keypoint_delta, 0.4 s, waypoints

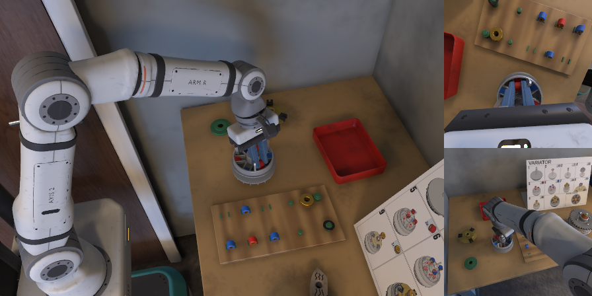R 23 756 565, 12 97 -19, -85 0 -52, 13. Camera 829, -7 78 63, 100 9 0

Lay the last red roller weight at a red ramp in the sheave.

R497464501513501510488501492
